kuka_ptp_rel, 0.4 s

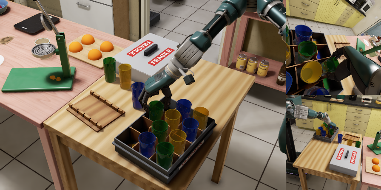R joints 107 39 -121 116 61 -40 58, 506 -16 99, -2 1 -100, 81 59 -1, 49, tips 15 13 124, 24 77 125, 6 77 125, -10 42 56, -22 41 51. Torso joints 632. Camera 130 726 832, 39 -67 -63, -87 -50 0

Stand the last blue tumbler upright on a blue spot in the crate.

PTP_REL {A1 3.63, A2 0.77, A3 0.84, A4 -0.34, A5 6.74, A6 -0.67, A7 -4.66}
GRIP(66.1)
SET_thumb({thumb_x 0.0, thumb_y -6.4, thumb_z 0.0})
SET_index({index_x 0.0, index_y 8.3, index_z 0.0})
SET_middle({middle_x 0.0, middle_y 8.9, middle_z 0.1})
SET_ring({ring_x 0.1, ring_y -1.9, ring_z 4.5})
SET_little({little_x -0.4, little_y -1.1, little_z 4.7})
